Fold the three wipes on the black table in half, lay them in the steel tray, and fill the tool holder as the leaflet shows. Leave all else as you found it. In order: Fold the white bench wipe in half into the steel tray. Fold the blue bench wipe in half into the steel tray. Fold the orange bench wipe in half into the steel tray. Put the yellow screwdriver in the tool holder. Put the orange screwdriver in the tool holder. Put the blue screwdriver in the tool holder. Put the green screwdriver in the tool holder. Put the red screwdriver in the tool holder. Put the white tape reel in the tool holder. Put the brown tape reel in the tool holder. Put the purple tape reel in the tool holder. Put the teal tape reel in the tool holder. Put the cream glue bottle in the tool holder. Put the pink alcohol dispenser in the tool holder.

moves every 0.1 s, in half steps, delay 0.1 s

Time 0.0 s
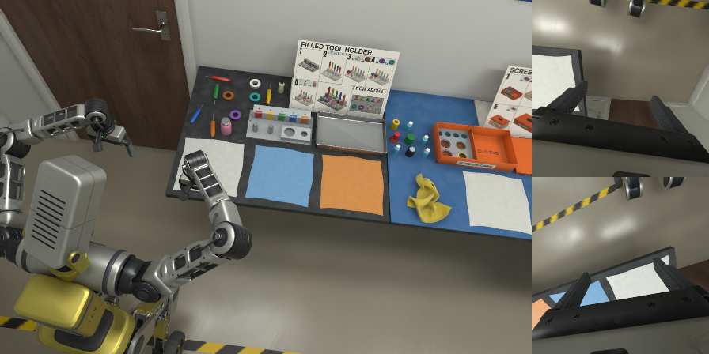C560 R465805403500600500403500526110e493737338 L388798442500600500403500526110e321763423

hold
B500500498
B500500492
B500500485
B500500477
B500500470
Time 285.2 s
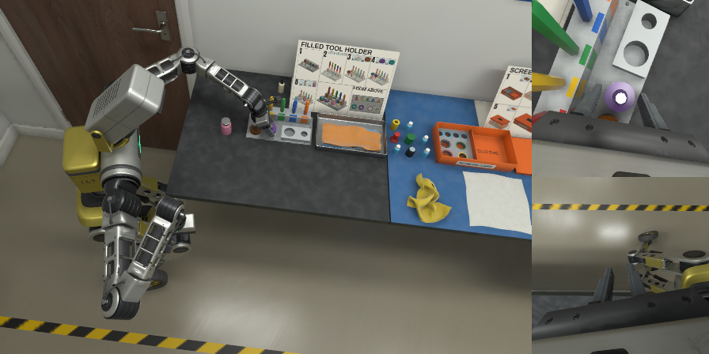C560 R450806365500600500401500488025e418783309 L529839502542591503505501400064e444780538

L498452501
L496444501
L493434503
L488428504
L482428509500498500500
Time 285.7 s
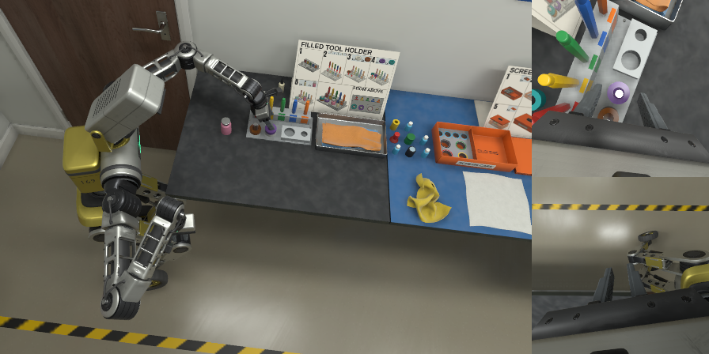C560 R450806365500600500401500488025e418783309 L528824503542591503505501400064e442773539

L478432515
L475438523
L472448533e470474524
L472462545
L474474557
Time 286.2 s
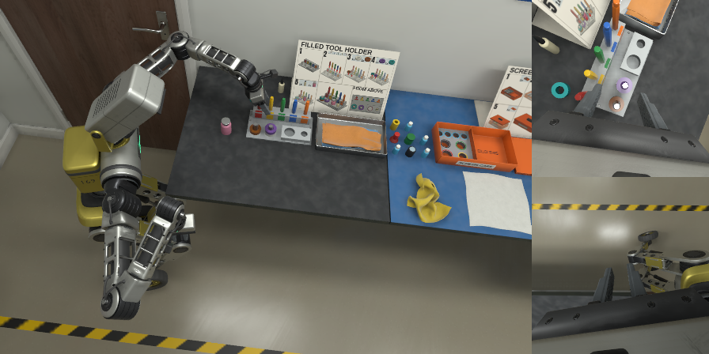C560 R450805365500600500401500488025e418783309 L521807509542591503506501400064e435766545

L475486568497500500500
L476494576
L479500579
L479502579
L480506578
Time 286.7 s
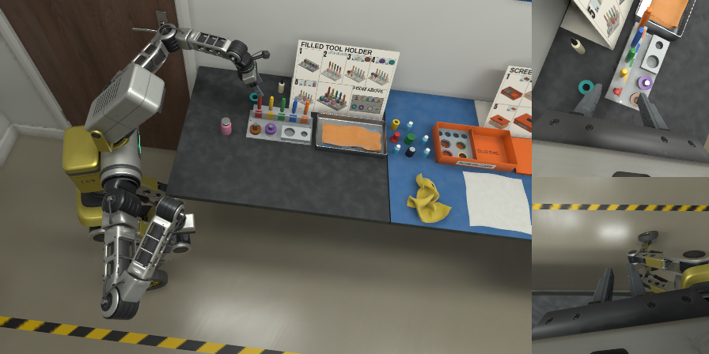C560 R450806365500600500401500488025e418783309 L514804529543590502506499400064e424769554

L482514571
L488526561
L494538551
L499554537
L503564526e492518506
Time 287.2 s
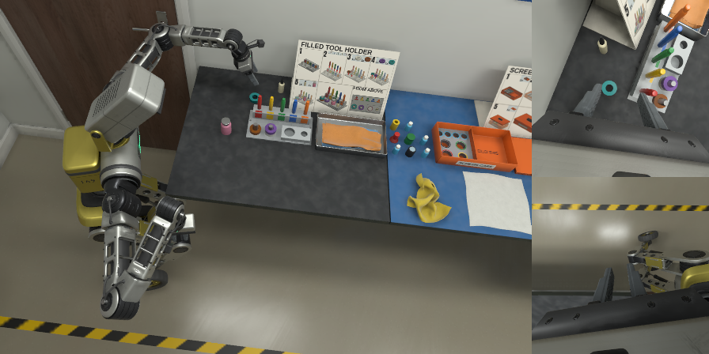C560 R450805365500600500401500488025e418783309 L511811546542591502506499400064e417774559

L505568519e495516504
L504570512
L505568506
L504560502
L502554499
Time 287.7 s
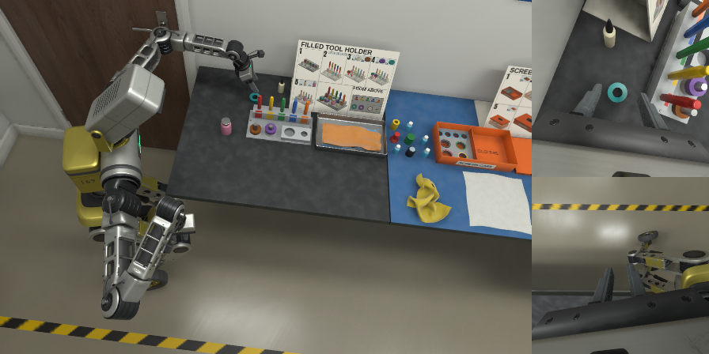C560 R450805365500600500401500488025e418783309 L512830550542591502506499400064e417780559

L502546499
L500536500
L499528498
L499518498
L500510500
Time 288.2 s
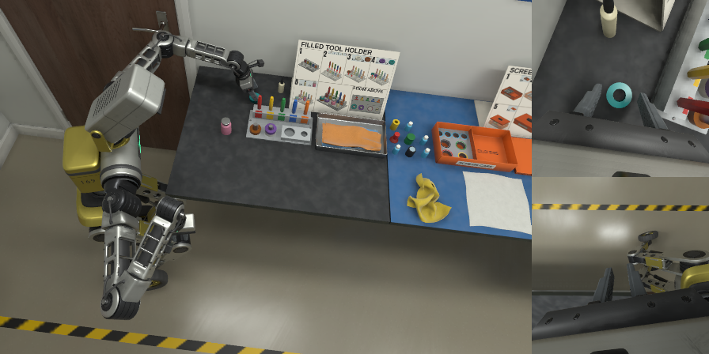C560 R450805365500600500401500488025e418783309 L512841549542591502506499400064e418783559

L500504500
hold
hold
L503508500501500502500
L503518500
L501522502
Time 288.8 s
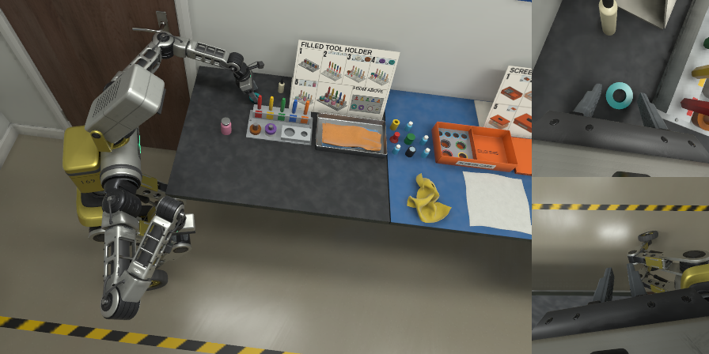C560 R450806365500600500401500488025e418783309 L512843549542591502506500400064e419784559

L500518503502500499500
L500514500
L500508500
hold
L500500500
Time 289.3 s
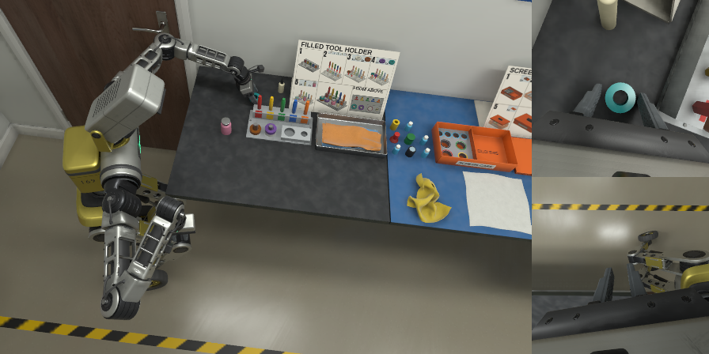C560 R450806365500600500401500488025e418783309 L512847550542591503506501400064e419785559

L500500500500500500494
hold
hold
hold
L500500500500500500460
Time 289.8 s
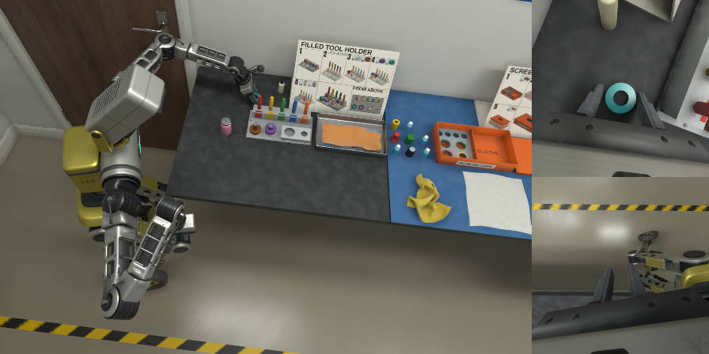C560 R450806365500600500401500488025e418783309 L512847550542591503506501400058e419785559

L499500498500500500460
L500500500500500500490
L500500500500500500490
L500500500500500500490
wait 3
L500496500
L500490500
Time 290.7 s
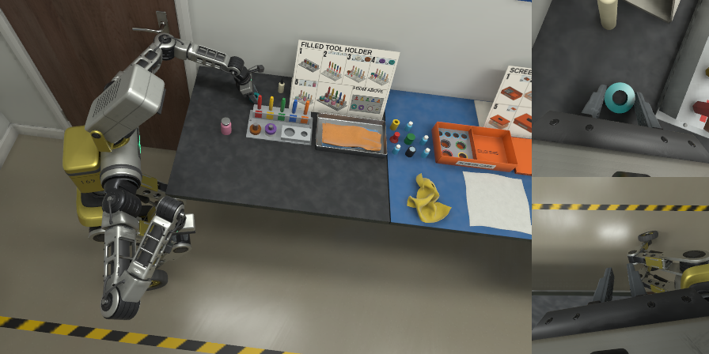C560 R450806365500600500401500488025e418783309 L512847550542591503506501400049e419785559

L501480502
L500470503
L500458503
L500450500
L500442500
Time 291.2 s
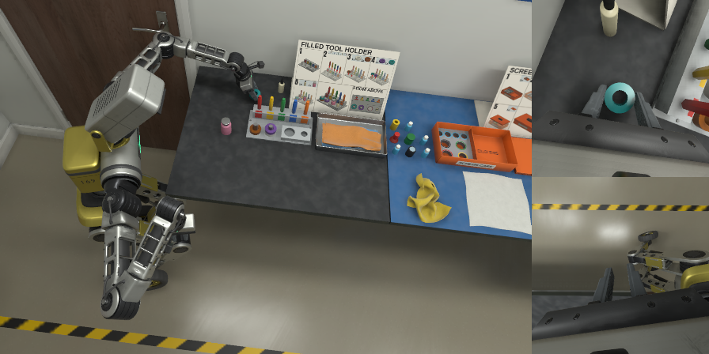C560 R450806365500600500401500488025e418783309 L512838550542591503506501400049e418782559

L497438500
L496436495e497474500
L494434492e499468498
L492432486e496470498
L489432480e500476497
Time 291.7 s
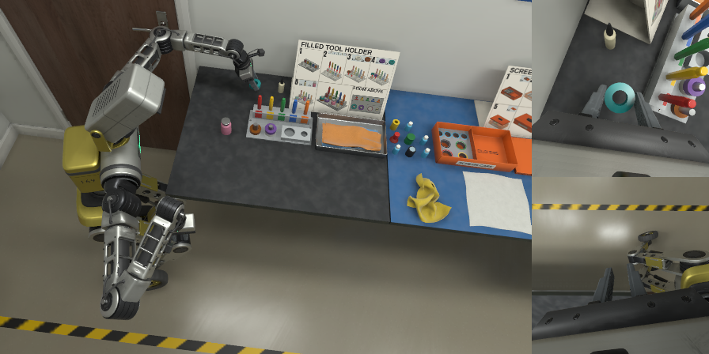C560 R450806365500600500401500488025e418783309 L511821549542591503506501400049e417775559

L490438475
L491448466
L492464452
L495474443
L499486434
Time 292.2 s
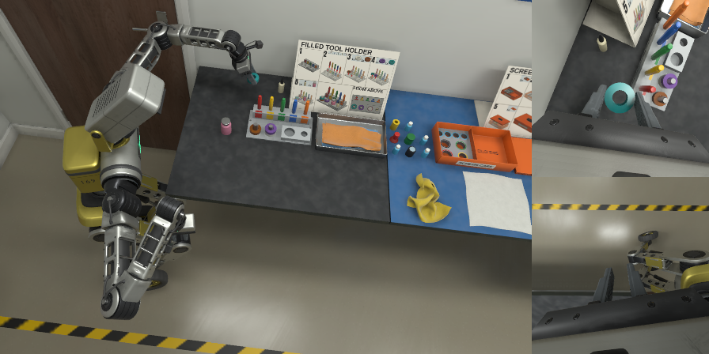C560 R450806365500600500401500488025e418783309 L509807539542591503506501400049e418770558

L498492427
L498498424
L500502426
L502506429
L503512433
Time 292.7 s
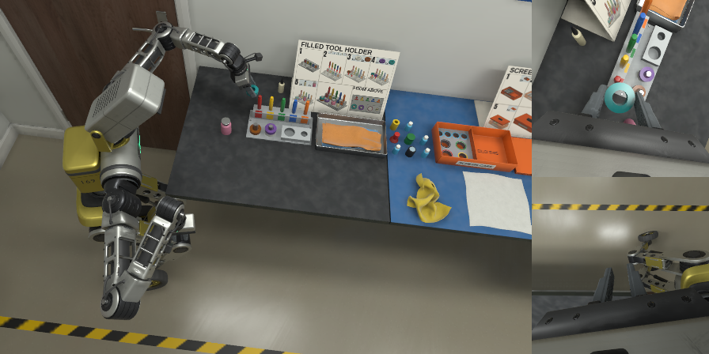C560 R450806365500600500401500488025e418783309 L508806519542591503506501400049e425768553

L508524443
L511534453e526500482
L514546466
L515552477
L513558487
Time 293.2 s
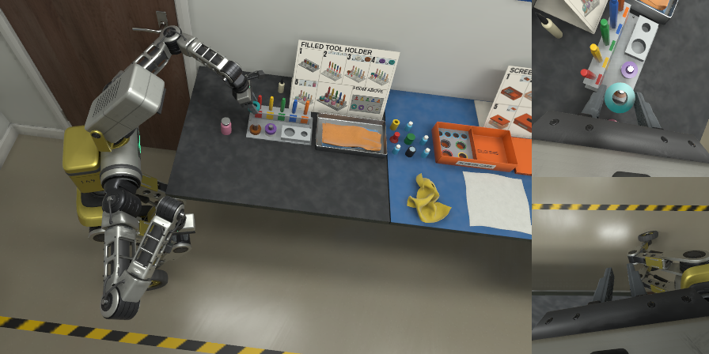C560 R450806365500600500401500488025e418783309 L511815506542591503506501400049e432770548

L509556492
L506550495
L503542497
L502534499
L500526500
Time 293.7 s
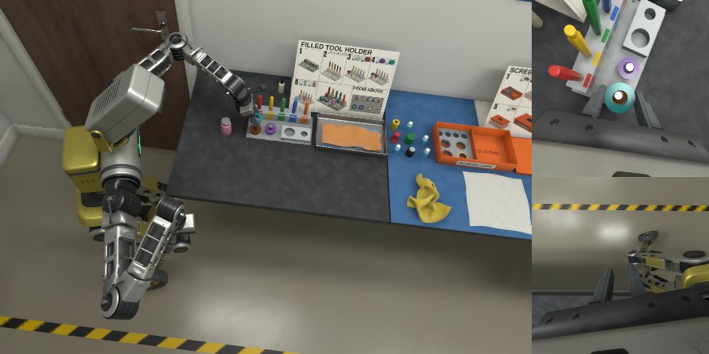C560 R450806365500600500401500488025e418783309 L513828504542591503506501400049e434775548

L500518500
L500510500
L500504500
hold
hold
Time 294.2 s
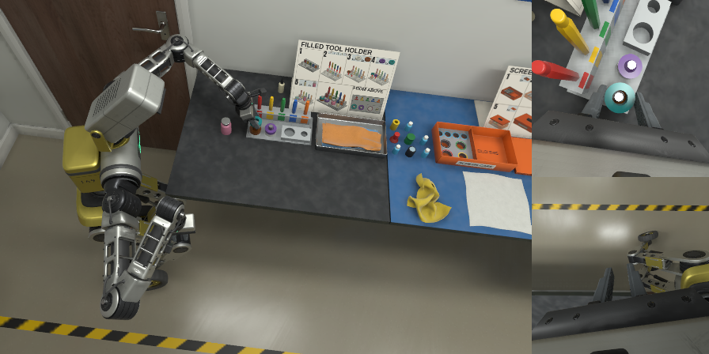C560 R450806365500600500401500488025e418783309 L513832504542591503506501400049e434777548

L500502500
L497504500
L497506500
L500506500
L500508500
L500510500
